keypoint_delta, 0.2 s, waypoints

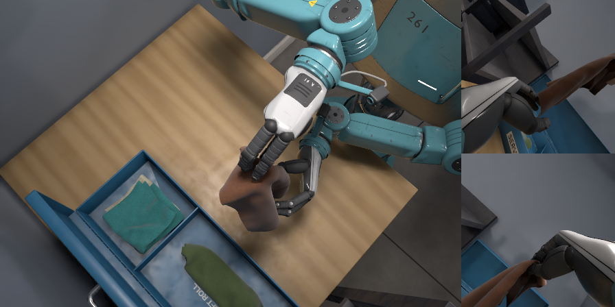R 40 506 135, -45 71 -55, -44 -71 -55, 0, tips 15 38 125, 21 52 126, 3 51 126. L 75 730 145, -93 -14 -33, -34 0 94, 27, tips 15 -26 124, 21 -68 125, 4 -68 125. Base. Camera 1773, 1 96 29, 100 -1 0

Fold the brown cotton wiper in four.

R500500500502503502498497498t502521492i499487494m501492496 L500500500503500491497500508t500495500i500504500m500504500 B500500500
